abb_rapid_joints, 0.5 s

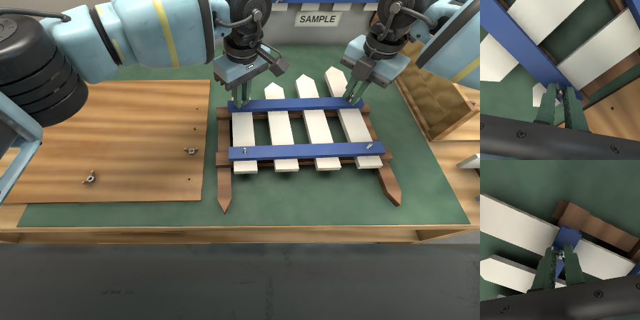R joints 109 41 -76 82 -99 96 89, 594 -275 870, 0 0 -100, -75 -66 0, 13. L joints 118 5 -89 66 -93 90 -80, 581 -3 871, 1 1 -100, -63 78 0, 13. Torso joints 364. Base. Head 0 60. Camera 196 0 1248, 50 0 -87, 0 -100 0
T_ROB_R: MoveAbsJ [109.4,40.8,-75.8,82.2,-99.2,95.8,88.8], vmax, fine, tool0;
T_ROB_R: g_MoveTo 13.2;
T_ROB_L: MoveAbsJ [117.9,5.0,-89.3,66.4,-92.8,89.7,-79.7], vmax, fine, tool0;
T_ROB_L: g_MoveTo 13.2;
Set_torso [364.1];
Set_base [0.0,0.0,0.0];
Set_head [0.0,60.1];

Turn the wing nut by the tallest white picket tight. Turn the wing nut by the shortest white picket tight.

T_ROB_R: MoveAbsJ [109.1,40.7,-75.0,82.3,-99.3,96.0,124.3], vmax, fine, tool0;
T_ROB_R: g_MoveTo 0.1;
T_ROB_L: MoveAbsJ [118.2,5.0,-89.5,66.6,-92.4,89.6,-114.4], vmax, fine, tool0;
T_ROB_L: g_MoveTo 0.1;
Set_torso [363.3];
Set_base [0.1,0.0,0.0];
